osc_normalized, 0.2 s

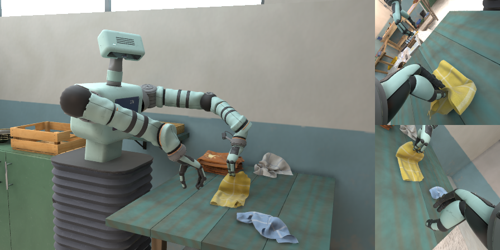R 499 -219 933, 0 0 -100, 83 55 0, 31, tips 13 18 105, 18 61 105, 3 61 106. L 554 91 896, 0 19 -98, 1 98 19, 0, tips 11 -28 105, 19 -40 105, 3 -41 105. Base. Camera 919 -1264 1324, -38 91 -16, 92 39 3

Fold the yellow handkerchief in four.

[0.000, 0.000, 0.000, 0.000, 0.000, 0.000, 0.25, 0.000, 0.000, 0.000, 0.000, 0.000, 0.000, 0.000, 0.000, 0.000, 0.005, -0.113, -0.037, 0.065, -0.005, -0.007, 1.00, 0.000, 0.000, 0.000, 0.000, 0.000, 0.000, 0.000, 0.000, 0.000, 0.000, 0.000, 0.000]
